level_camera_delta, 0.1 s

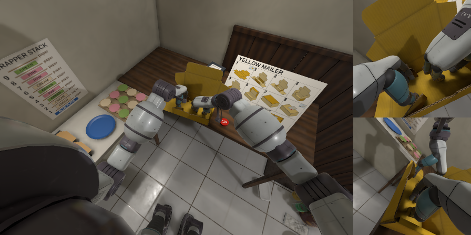R 142 697 500, 9 97 23, -87 -3 49, 22, tips 21 37 152, 29 79 153, 6 81 154. L 31 683 554, 11 99 2, -40 6 -92, 44, tips 22 -26 154, 30 -91 155, 6 -90 154. Base. Camera 1521, 0 84 55, 100 0 0

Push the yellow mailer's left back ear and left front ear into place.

R503510500499500498506t500496501i501505502m500500500 L471501514500500500501t500500500i500500500m500500501 B500500500
